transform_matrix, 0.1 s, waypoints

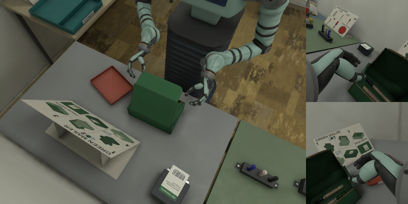R 430 -133 137, 66 62 -43, 68 -73 -1, 30, tips 12 18 105, 18 60 105, 3 61 106. L 421 131 132, 74 -55 -38, -56 -82 12, 31, tips 13 -18 105, 18 -61 106, 4 -61 105. Base. Camera 892 225 983, -39 -24 -89, -51 86 -1
right matrix: 0.320 0.684 0.655 0.430 0.292 -0.729 0.619 -0.133 0.901 -0.007 -0.433 0.137; gripper: 0.030; thumb: 0.012 0.018 0.105; index: 0.018 0.060 0.105; middle: 0.003 0.061 0.106
left matrix: 0.378 -0.555 0.741 0.421 -0.122 -0.823 -0.554 0.131 0.918 0.119 -0.379 0.132; gripper: 0.031; thumb: 0.013 -0.018 0.105; index: 0.018 -0.061 0.106; middle: 0.004 -0.061 0.105
base: 0.000 0.000 0.000

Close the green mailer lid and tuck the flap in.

right matrix: 0.231 0.791 0.567 0.429 0.561 -0.584 0.586 -0.151 0.795 0.183 -0.579 0.152; index: 0.018 0.060 0.106
left matrix: 0.380 -0.645 0.664 0.422 -0.305 -0.764 -0.568 0.154 0.873 0.013 -0.487 0.136; index: 0.017 -0.062 0.106
